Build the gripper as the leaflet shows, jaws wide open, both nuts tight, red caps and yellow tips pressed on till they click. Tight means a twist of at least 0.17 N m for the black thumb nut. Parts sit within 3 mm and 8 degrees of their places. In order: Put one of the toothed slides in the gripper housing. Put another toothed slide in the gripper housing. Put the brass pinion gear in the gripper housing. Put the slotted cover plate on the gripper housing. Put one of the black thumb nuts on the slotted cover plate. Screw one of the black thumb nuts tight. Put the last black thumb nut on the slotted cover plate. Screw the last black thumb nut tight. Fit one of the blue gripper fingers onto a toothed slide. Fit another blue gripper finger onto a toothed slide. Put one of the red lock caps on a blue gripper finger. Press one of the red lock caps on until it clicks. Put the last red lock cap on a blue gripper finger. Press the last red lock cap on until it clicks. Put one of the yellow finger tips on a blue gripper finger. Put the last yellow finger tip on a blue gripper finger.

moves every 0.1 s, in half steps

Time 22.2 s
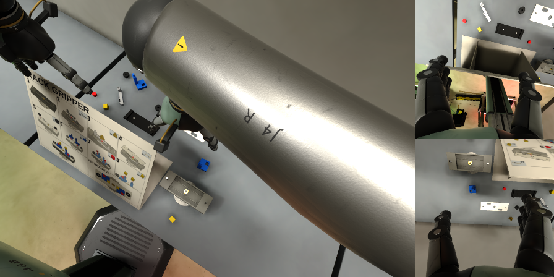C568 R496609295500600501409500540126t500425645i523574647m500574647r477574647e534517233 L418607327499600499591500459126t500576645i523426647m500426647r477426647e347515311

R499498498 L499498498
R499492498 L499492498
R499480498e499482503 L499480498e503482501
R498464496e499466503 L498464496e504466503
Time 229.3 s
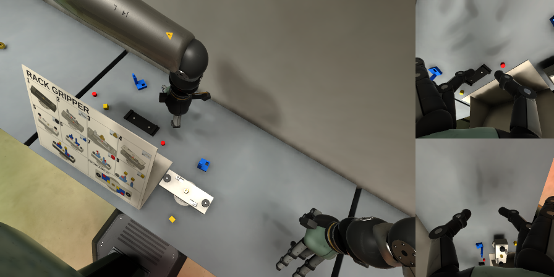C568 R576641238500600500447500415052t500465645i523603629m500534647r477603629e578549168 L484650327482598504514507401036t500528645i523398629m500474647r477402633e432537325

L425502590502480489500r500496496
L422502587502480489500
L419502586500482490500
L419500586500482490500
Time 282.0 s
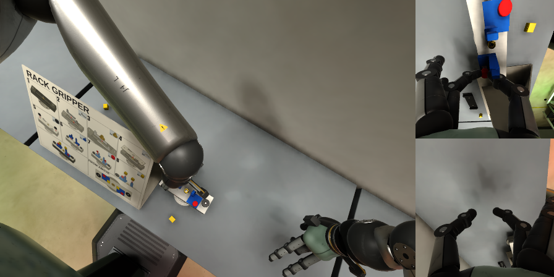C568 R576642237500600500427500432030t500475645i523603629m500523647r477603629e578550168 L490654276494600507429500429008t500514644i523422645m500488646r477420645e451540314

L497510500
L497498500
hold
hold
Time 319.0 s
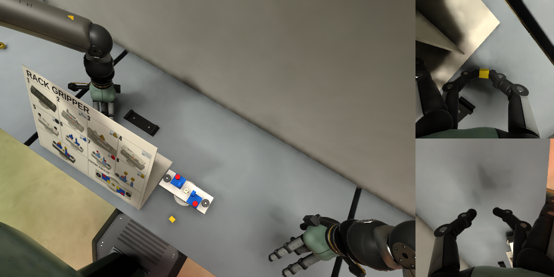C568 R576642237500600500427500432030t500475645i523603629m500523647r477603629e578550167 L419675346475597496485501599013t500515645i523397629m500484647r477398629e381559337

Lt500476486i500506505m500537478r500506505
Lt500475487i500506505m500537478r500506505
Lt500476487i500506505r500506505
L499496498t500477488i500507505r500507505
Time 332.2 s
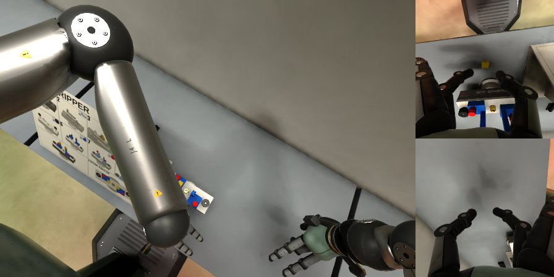C568 R576642237500600500427500432030t500475645i523603629m500523647r477603629e578550168 L486665245500600500427500568041t500530645i523399631m500471646r477401632e462557304

L497522500
hold
L497498500502500499500
hold
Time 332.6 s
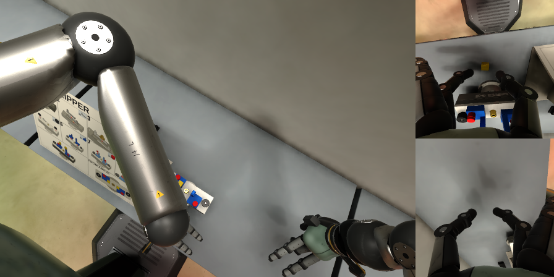C568 R576642237500600500427500432030t500475645i523603629m500523647r477603629e578550168 L486666245500600500427500568041t500530645i523399631m500471646r477401632e462559304

hold
hold
L498508501t500497500i500498498m500503500r500496497e498514501
L498516501t500495500m500505500e493532508
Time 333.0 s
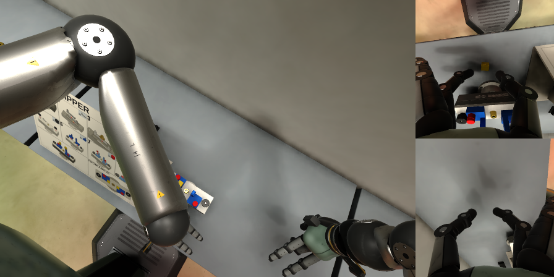C568 R576642237500600500427500432030t500475645i523603629m500523647r477603629e578551168 L487668245500600501427500568038t500529645i523400631m500473646r477399631e462560304

L498522501e492538509
L498526501t500495500m500504500e494534505
L497526502500500500500t500496500m500504500e497524500
L497520500t500496500m500504500
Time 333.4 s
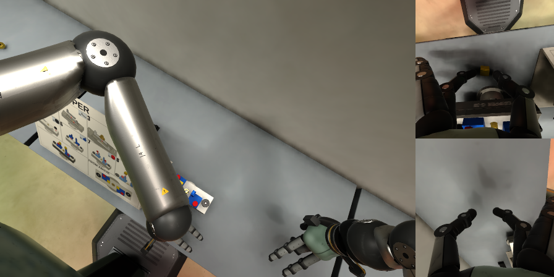C568 R576642237500600500427500432030t500475645i523603629m500523647r477603629e578551167 L487673245500600500427500568028t500523645i523400632m500478646r477397629e460567305

L497512500t500496500m500504500
L497508500t500496500m500504500
Lt500496500m500504500
Lt500496500m500504500
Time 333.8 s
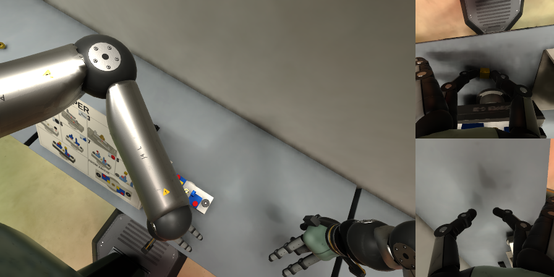C568 R576642237500600500427500432030t500475645i523603629m500523647r477603629e578551167 L487675245500600500427500568019t500519645i523400632m500482646r477397629e460568304

Lt500496500m500504500
Lt500496500m500504500
Lt500499500m500501500
Lt500491497i500499499m500515494r500503502
Lt500482491i500502502m500529485r500506505
Lt500476487i500505504m500536478r500506505
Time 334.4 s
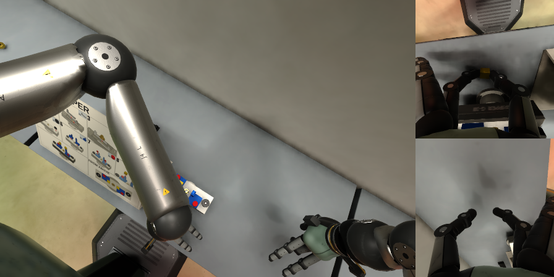C568 R576642237500600500427500432030t500475645i523603629m500523647r477603629e578551167 L487675245500600500427500568012t500516645i523401633m500486646r477400631e460568304

L497494500i500506505r500506505
L497472500t500476488i500506505m500536479r500506505
L497446500i500506504r500507505
L497416500m500536478r500507504
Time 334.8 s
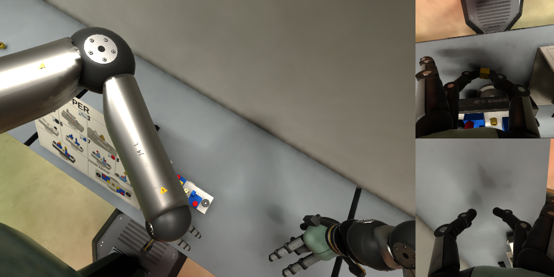C568 R576642237500600500427500432030t500475645i523603629m500523647r477603629e578551167 L487671245500600500427500568011t500515644i523407637m500486646r477406636e460565305

L500396500500504500500r500506504
L507388510500524500500r500507504e492400506
Re501492504 L516396518500548500500i500497498r500507504e487382502
L526426528501570502500r500504502e484412502
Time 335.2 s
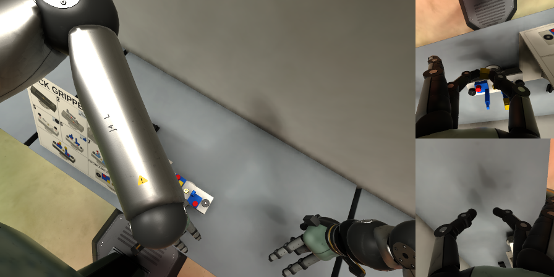C568 R576642237500600500427500432030t500475645i523603629m500523647r477603629e578550168 L488649247501600500436501577011t500515644i523415643m500486646r477415642e458545307

L532456536501588502500r500503502e482442506
L536474543501596502500
L536480543501596502500
L534482540501592502500r500500499e491478502
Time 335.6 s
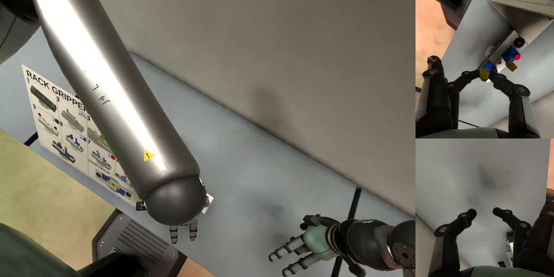C568 R576642237500600500427500432030t500475645i523603629m500523647r477603629e578550168 L495640255500600500496500600011t500515644i523415642m500486646r477418644e455534308

L529484536500586500500
L521488529502568499500r500500499
L513490518502544499500t500477489r500503501
L506494508500522500500
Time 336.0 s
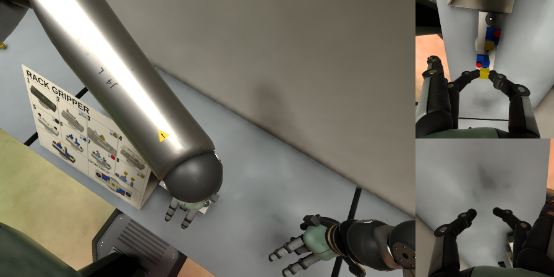C568 R576642237500600500427500432030t500475645i523603629m500523647r477603629e578550168 L502637262500600500553500585011t500515644i523415642m500486646r477420644e453530308

hold
hold
hold
hold
L496512501497498502500
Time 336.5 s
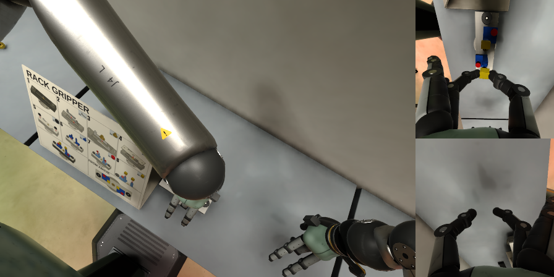C568 R576642237500600500427500432030t500475645i523603629m500523647r477603629e578550168 L502637263500600500555500583011t500515644i523415642m500486646r477422645e453530308

L496526505492498506500
L498524504494498505500
L498512501
L496504498
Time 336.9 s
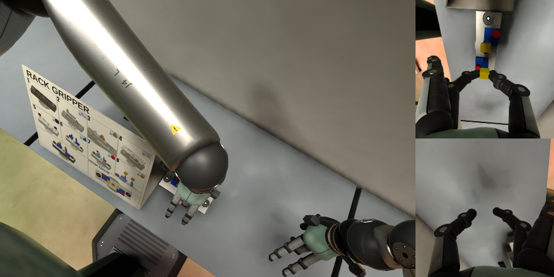C568 R576642237500600500427500432030t500475645i523603629m500523647r477603629e578550168 L502641264497600496554505584011t500515644i523415642m500486646r477422645e453534309

hold
hold
hold
hold
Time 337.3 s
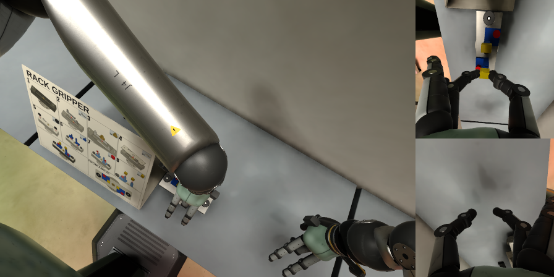C568 R576642237500600500427500432030t500475645i523603629m500523647r477603629e578550168 L502641263497600496554505584011t500515644i523414642m500486646r477422645e453534309

hold
L499500498
L499502498501498502500
L499504498
